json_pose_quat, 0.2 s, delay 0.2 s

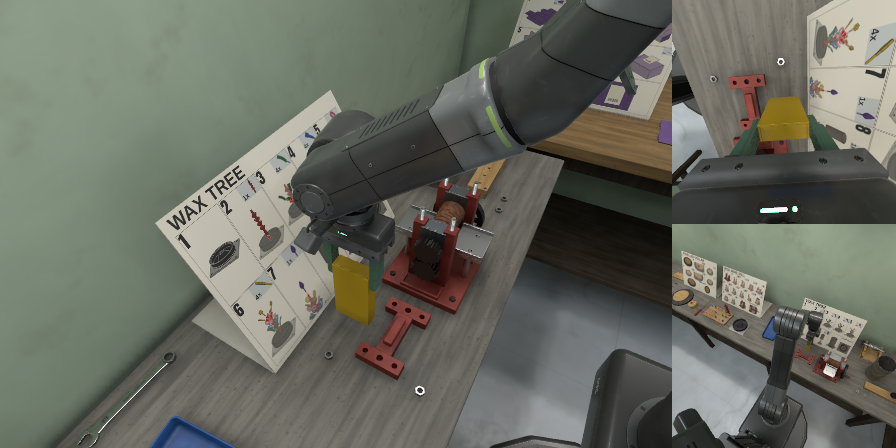R 544 8 128, -1 0 -100, 100 0 -1, 64. Camera 326 355 626, 42 -59 -69, -84 -54 -5
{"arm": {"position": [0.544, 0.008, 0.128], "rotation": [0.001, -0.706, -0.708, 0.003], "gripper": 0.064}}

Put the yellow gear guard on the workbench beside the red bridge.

{"arm": {"position": [0.545, 0.009, 0.111], "rotation": [0.001, -0.706, -0.708, 0.001], "gripper": 0.052}}
